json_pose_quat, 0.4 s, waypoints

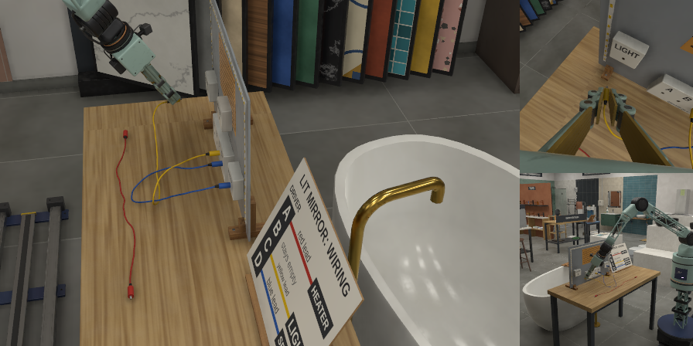R 844 -606 933, 18 -51 -84, -93 -37 2, 12. Camera -876 -523 1951, 78 -16 -61, -19 -98 1
{"arm": {"position": [0.844, -0.606, 0.933], "rotation": [0.165, 0.797, -0.535, 0.227], "gripper": 0.012}}

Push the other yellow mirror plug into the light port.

{"arm": {"position": [0.854, -0.631, 0.949], "rotation": [0.217, 0.696, -0.645, 0.229], "gripper": 0.000}}
